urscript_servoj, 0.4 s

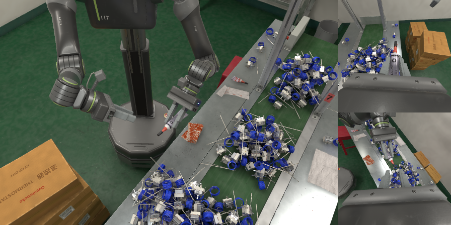R joints 61 -4 65 57 -99 94, 627 89 476, -6 79 -60, 83 38 41, 25. L joints 20 26 115 47 -79 -20, 582 221 377, 65 -46 -61, -64 -77 -10, 25. Torso joints 870. Camera 1117 220 1158, -60 -1 -80, -2 100 0
servoj([1.0646, -0.0729, 1.1399, 0.9970, -1.7317, 1.6390]) # right
rq_move(196) # right
servoj([0.3420, 0.4488, 2.0023, 0.8126, -1.3826, -0.3425]) # left
rq_move(198) # left
set_torso([0.870])

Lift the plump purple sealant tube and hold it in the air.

servoj([1.0637, -0.0724, 1.1421, 0.9978, -1.7326, 1.6399]) # right
servoj([0.5194, 0.5404, 1.9046, 1.1284, -1.5042, -0.5151]) # left
rq_move(204) # left
